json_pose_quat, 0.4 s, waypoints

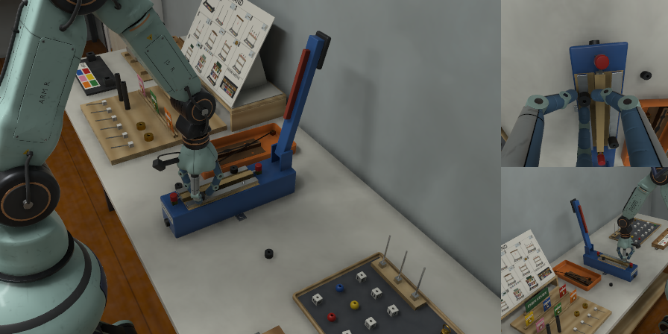R 333 36 104, 0 1 -100, 57 82 0, 25, tips 0 -21 146, 18 10 147, -18 10 146. Base. Camera 13 -769 863, 39 68 -62, 87 -49 0
{"arm": {"position": [0.333, 0.036, 0.104], "rotation": [0.002, -0.297, -0.955, -0.003], "gripper": 0.025, "thumb": [0.000, -0.021, 0.146], "index": [0.018, 0.010, 0.147], "middle": [-0.018, 0.010, 0.146]}, "base": [0.000, 0.000, 0.000]}

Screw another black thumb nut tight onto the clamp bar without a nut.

{"arm": {"position": [0.332, 0.036, 0.103], "rotation": [0.000, 0.115, -0.993, 0.000], "gripper": 0.017, "thumb": [0.000, -0.017, 0.146], "index": [0.014, 0.008, 0.147], "middle": [-0.014, 0.008, 0.146]}}
